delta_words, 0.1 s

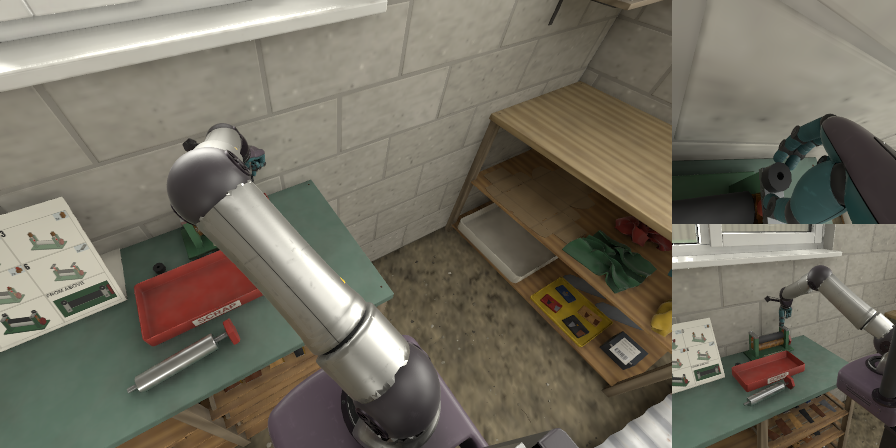R -255 647 700, -1 100 -2, 7 2 100, 33, tips 15 23 125, 23 71 126, 6 71 125, -10 41 66, -21 39 59. Base. Camera 803, 0 78 63, 100 0 0

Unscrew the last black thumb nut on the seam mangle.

R left 3 up 4 away 1 tipaway 3 cw 25 tipleft 1 open 1t500499500i500500500m500500500r500500499l500500500 B500500500
